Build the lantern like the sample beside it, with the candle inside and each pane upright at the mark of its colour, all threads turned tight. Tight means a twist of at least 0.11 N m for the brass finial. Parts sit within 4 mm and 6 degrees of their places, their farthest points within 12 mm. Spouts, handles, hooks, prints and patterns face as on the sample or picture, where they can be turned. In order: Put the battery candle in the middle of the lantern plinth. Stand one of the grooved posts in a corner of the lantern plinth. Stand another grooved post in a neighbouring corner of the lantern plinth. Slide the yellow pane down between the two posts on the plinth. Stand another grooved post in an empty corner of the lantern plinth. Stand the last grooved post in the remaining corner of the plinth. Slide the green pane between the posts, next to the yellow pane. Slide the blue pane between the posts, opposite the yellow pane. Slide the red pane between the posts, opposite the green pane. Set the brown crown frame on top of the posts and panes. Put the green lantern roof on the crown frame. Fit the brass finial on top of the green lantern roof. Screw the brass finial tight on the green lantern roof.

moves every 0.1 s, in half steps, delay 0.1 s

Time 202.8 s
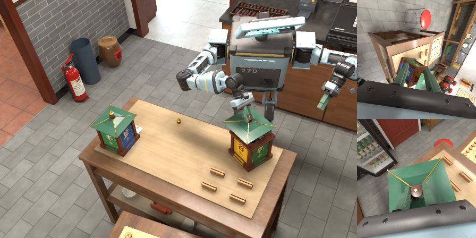C546 R564832555534579449417499445029e482814624 L647817558449571451449429451040e727813631

R512528493
R500516500
hold
R500498500
Re498492501
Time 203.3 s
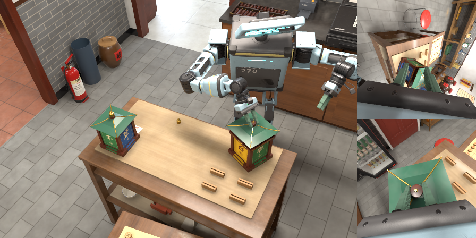C546 R567836553533579448416500446029e487816622 L647817558449571451449429451040e727813631

hold
hold
hold
hold
R498514501
R496528500501500497500
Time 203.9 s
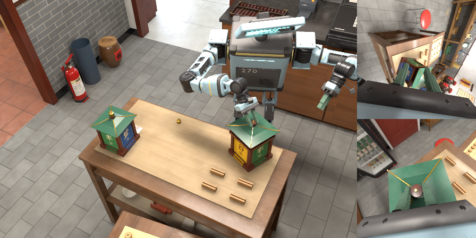C546 R567836553533579448416500445029e486815622 L647817558449571451449429451040e727813631

R497532499
R500524500
R501520502
R498516501
R498508501
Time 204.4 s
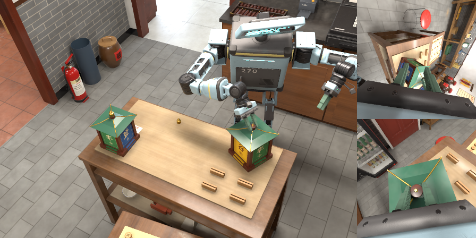C546 R566843553534579449416501445029e485819623 L647817558449571451449429451040e727813631

hold
hold
hold
R500502500
hold
hold
R500498500
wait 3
R500500500500500500521
hold
